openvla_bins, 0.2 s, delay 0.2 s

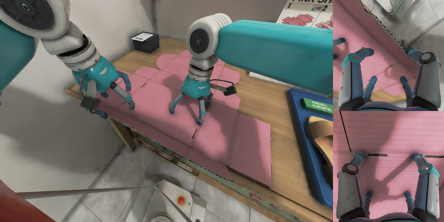R 85 -15 390, 0 63 78, -96 23 -19, 122, tips 0 -68 123, 67 0 123, 0 67 123, -69 0 123. L -141 -31 318, 9 49 87, -46 79 -40, 90, tips 0 55 122, 49 0 123, 0 -49 123, -49 0 123. Base. Head 22 51. Camera 308, 0 -63 -78

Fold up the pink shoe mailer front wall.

128 128 128 128 128 128 215 128 129 128 127 128 128 128 127 128 131 128 129 136 114 135 132 131 126 102 128 116 126 110 128 124 128 146 124 146 128 124 128 128 128 128 128
